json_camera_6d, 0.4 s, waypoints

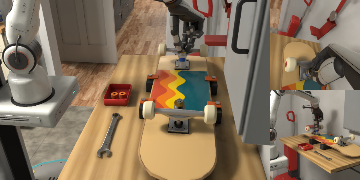R 192 -171 1148, 5 94 35, 75 -27 61, 12, tips 21 49 177, 34 82 178, 9 82 178, -14 57 93, -30 56 85. Base. Camera 573, -4 -87 -50
{"arm": {"position": [0.192, -0.171, 1.148], "rotation": [-0.663, -0.232, 0.712, 0.747, -0.267, 0.609], "gripper": 0.012, "thumb": [0.021, 0.049, 0.177], "index": [0.034, 0.082, 0.178], "middle": [0.009, 0.082, 0.178], "ring": [-0.014, 0.057, 0.093], "little": [-0.030, 0.056, 0.085]}, "base": [0.000, 0.000, 0.000]}

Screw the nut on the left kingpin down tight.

{"arm": {"position": [0.190, -0.170, 1.148], "rotation": [-0.457, -0.278, 0.845, 0.888, -0.196, 0.416], "gripper": 0.000, "thumb": [0.025, 0.080, 0.164], "index": [0.031, 0.068, 0.172], "middle": [0.008, 0.068, 0.170], "ring": [-0.014, 0.057, 0.087], "little": [-0.029, 0.057, 0.078]}, "base": [0.000, 0.000, 0.000]}
